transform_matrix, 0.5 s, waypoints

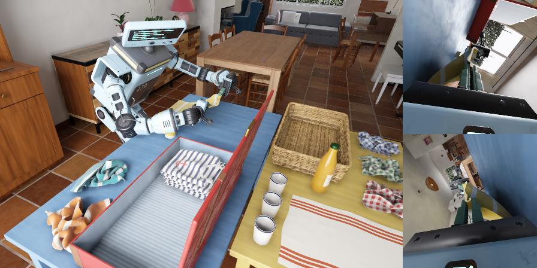R 585 -86 125, -1 98 -17, -21 -17 -96, 10. L 585 92 125, -1 -99 -17, 21 -17 96, 4. Base. Camera 1074 -1236 740, -35 77 -54, 90 43 4
right matrix: 0.978 -0.209 -0.013 0.585 -0.023 -0.171 0.985 -0.086 -0.208 -0.963 -0.172 0.125; gripper: 0.010
left matrix: 0.979 0.205 -0.008 0.585 0.027 -0.170 -0.985 0.092 -0.204 0.964 -0.172 0.125; gripper: 0.004
base: 0.000 0.000 0.000

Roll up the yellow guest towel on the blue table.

right matrix: 0.927 -0.374 -0.015 0.582 -0.052 -0.168 0.984 -0.095 -0.371 -0.912 -0.176 0.134; gripper: 0.005
left matrix: 0.928 0.373 -0.003 0.583 0.058 -0.154 -0.986 0.100 -0.368 0.915 -0.164 0.134; gripper: 0.000
